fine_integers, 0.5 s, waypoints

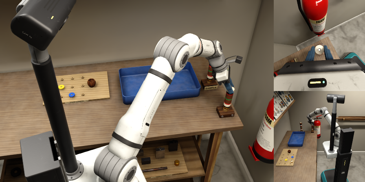R 690 274 166, 41 -28 -87, -56 -83 0, 31. Base. Camera -71 -582 1138, 25 69 -68, 93 -36 -2
68984,27366,16552,27714,-8562,7284,3081,0,0,0

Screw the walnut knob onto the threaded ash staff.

68671,27568,16613,27716,-8558,7288,4181,21,4,1
